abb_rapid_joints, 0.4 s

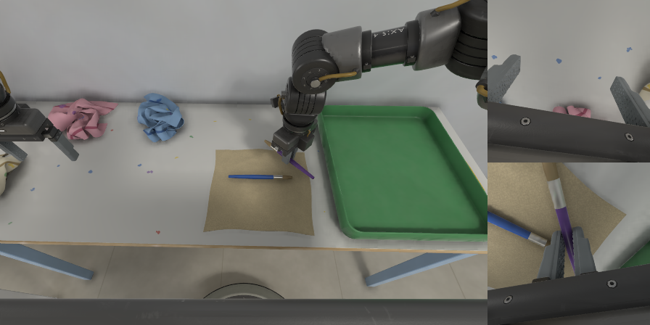R joints 100 15 -114 101 -67 6 -48, 506 -122 47, 0 0 -100, 68 -73 0, 12. L joints -42 129 24 114 -57 16 141, 445 451 137, 0 0 -100, 0 100 0, 110. Torso joints 642. Base. Head 0 55. Camera 122 0 567, 57 0 -82, 0 -100 0
T_ROB_R: MoveAbsJ [99.9,14.9,-114.1,100.6,-67.4,5.6,-48.4], vmax, fine, tool0;
T_ROB_R: g_MoveTo 12.0;
T_ROB_L: MoveAbsJ [-41.5,128.7,24.4,114.2,-57.0,16.2,140.9], vmax, fine, tool0;
T_ROB_L: g_MoveTo 110.0;
Set_torso [641.6];
Set_base [0.0,0.0,0.0];
Set_head [0.1,54.9];

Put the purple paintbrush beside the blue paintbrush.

T_ROB_R: MoveAbsJ [100.6,10.9,-115.0,103.2,-65.7,5.0,-59.1], vmax, fine, tool0;
T_ROB_R: g_MoveTo 9.3;
T_ROB_L: MoveAbsJ [-41.9,128.7,24.4,114.2,-56.8,15.8,140.9], vmax, fine, tool0;
Set_torso [644.3];
